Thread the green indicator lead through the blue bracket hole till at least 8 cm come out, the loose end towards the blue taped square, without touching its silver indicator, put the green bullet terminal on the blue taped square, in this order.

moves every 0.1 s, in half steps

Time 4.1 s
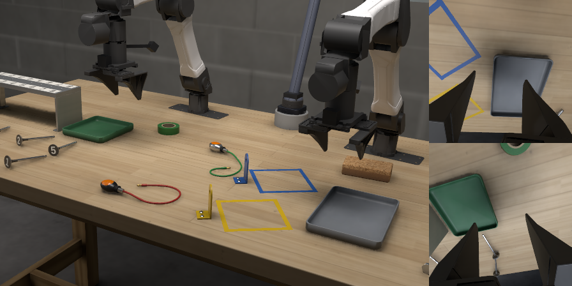C520 R447595585500600500584500446075 L572599504499600500584500446075

R500500500500500500493
R516500489500504500500
R538502473500512500489
R565504452500520500500
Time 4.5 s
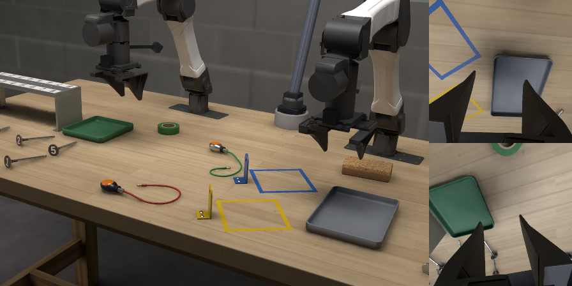C520 R452595582500600500582500442057 L572599504499600500584500446075

R585504435500524500490
R597506427500526500500
R603510423502528501491
R606514422502528501500
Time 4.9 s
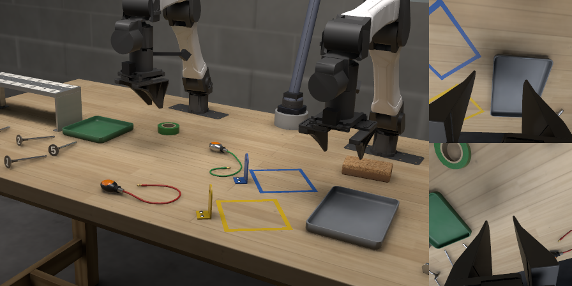C520 R470596568500600499571500429038 L572599504499600499584500446075

R608518423502526501489
R607522424498526499500
R608526423494528499500
R603530423491530500500
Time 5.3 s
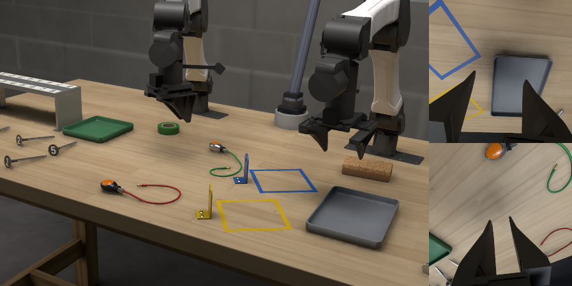C520 R489600553500600497557497418027 L572599504499600499584500446075

R602536422489532500500
R594544430493534497500
R580552441499534497500
R557556459507530499500
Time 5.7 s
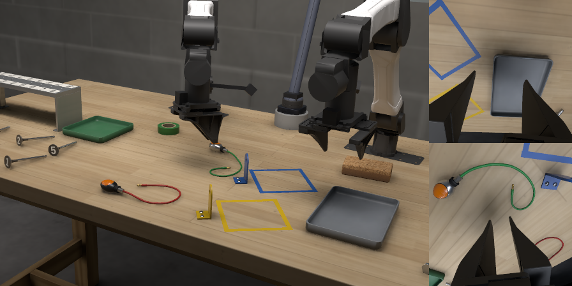C520 R506609540500600493538494408027 L572599504499600499584500446075

R535554474513522499500
R518540488513514499500
R508524497
hold
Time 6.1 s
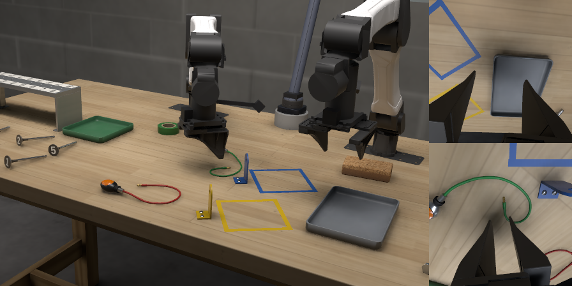C520 R509615538500600499531499405027 L572599504499600499584500446075

hold
R498516495500500500495
R496528489496500498500
R498536490
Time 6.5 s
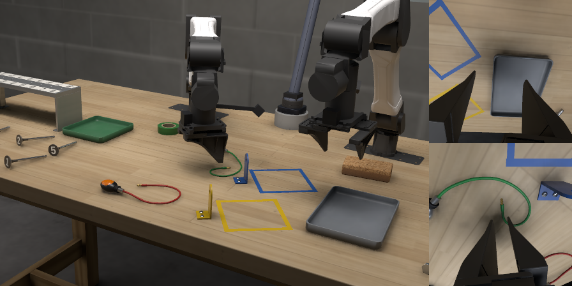C520 R509618536501600498531498405022 L572599504499600499584500446075

R497538492496502500500
R498530495
R499518497
R498510499
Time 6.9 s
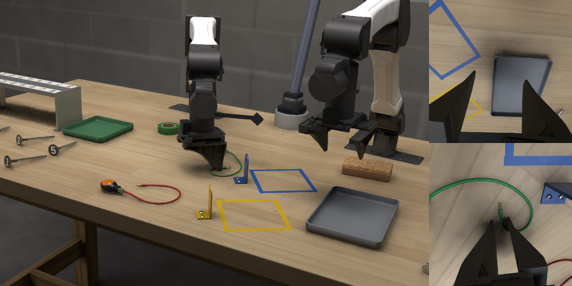C520 R508622536501600497530497405022 L572599504499600499584500446075

R498510499500500500500
hold
R496508498499500502478
hold
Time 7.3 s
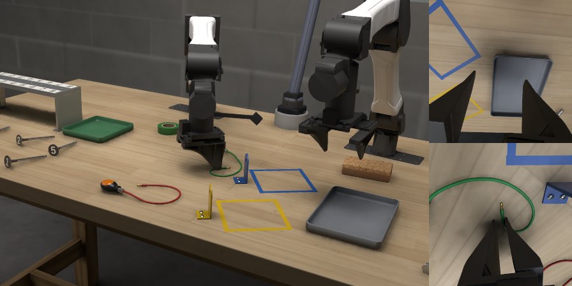C520 R508623537501600498531498405006 L572599504499600499584500446075

hold
R498508488497502501500
hold
hold
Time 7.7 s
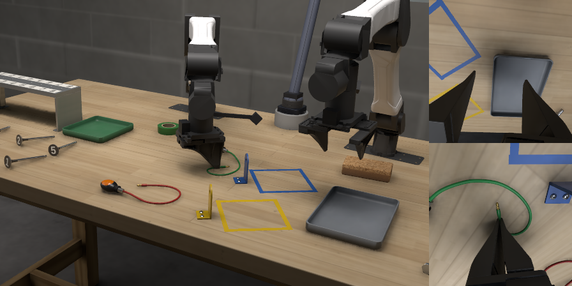C520 R508623537500600500531499405002 L572599504499600499584500446075

R497494486 L480498515499506513500
R495482482496502500500 L460494533496510529493
R493468477489504500500 L440494548496516544500
R490460472486508498500 L428496556498520556485
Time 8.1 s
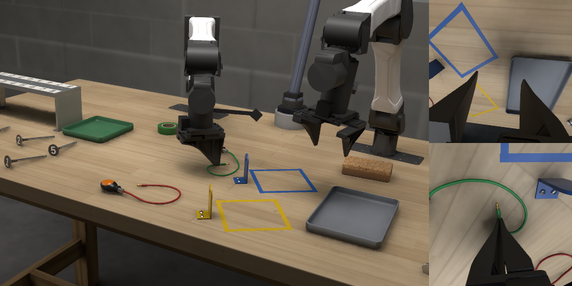C520 R507619534501600495529494404002 L564598511480598499579516440057

R492458464480510496500 L423502556500524561500
R495458452476510494500 L427508553501524564485
R502464444472510494500 L433516545503524564500
R510470441472512494500 L438520538505524563485
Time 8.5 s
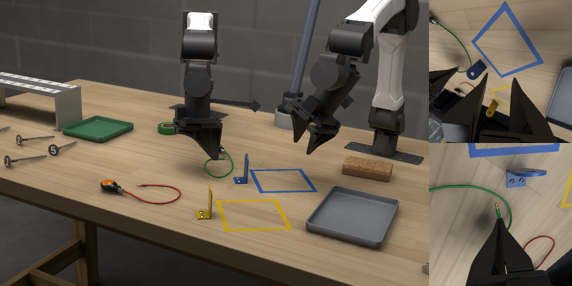C520 R507612526504598479523479405002 L551600520442582506556545430027

R521478448472512494500 L443528532506524561500
R526488459474510495500 L450532524509522560500
R530494476480508496500 L457536518510520557500
R527498488486504496500 L466536513512518549500
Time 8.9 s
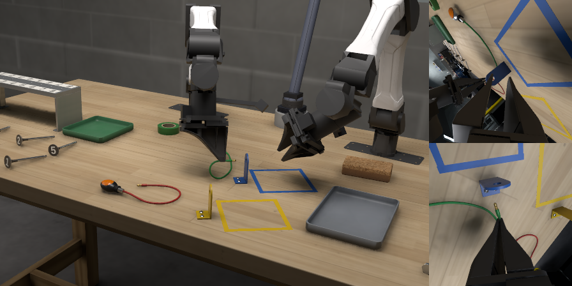C520 R512610519505594465516465408002 L542607524418554520525565428024

R517500496 L477532507510516537500
L485528504508514527500
R503498499 L490518502
hold
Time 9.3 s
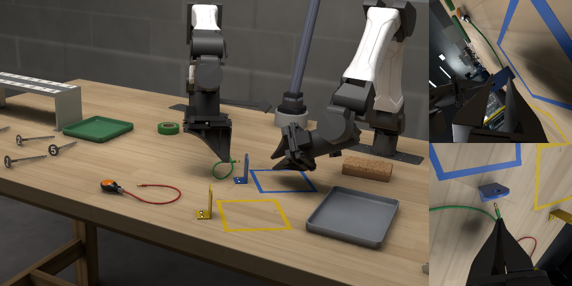C520 R513610519505593463516463408002 L539611525413540528509570429024

hold
hold
hold
R505496498500502500500 L488498497501500503500
R510494498501504498500 L475492493500500504500
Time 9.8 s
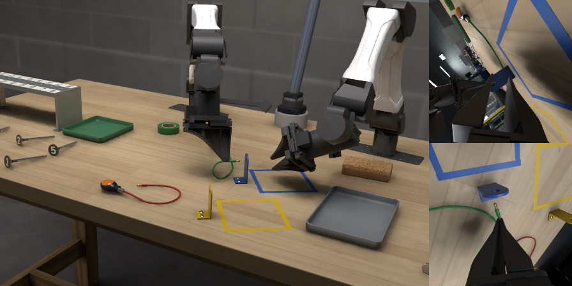C520 R513610519505593463516463408002 L538611525413540528509570430024

R515496500 L463490490498500506500
R519500502 L456490492
R527502503 L456494492497500503500
R531502505 L462496492497500503500
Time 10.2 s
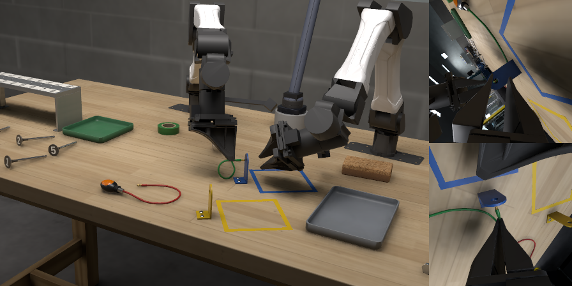C520 R517609519505593463514463408002 L531609523412538528507570429024

R531502505 L472498494498500506500
R526502505 L480500496
R519500502 L488500497498500504500
hold
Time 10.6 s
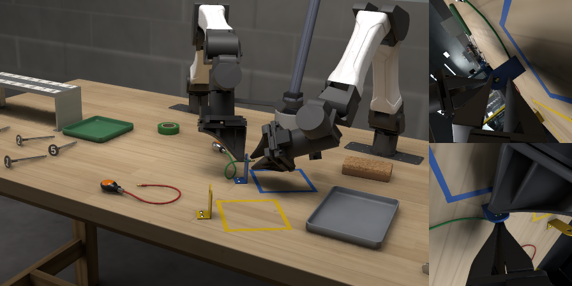C520 R522610519505593464514463408002 L527609523411536527505569428024

hold
hold
L502500505
L503498508501500498476
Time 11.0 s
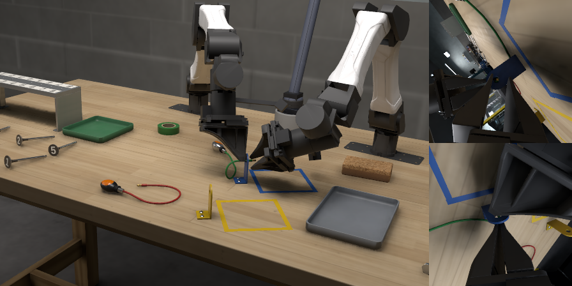C520 R522610519505593464514463408002 L527609523410535527505568427024

hold
hold
hold
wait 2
R500500500500500500514
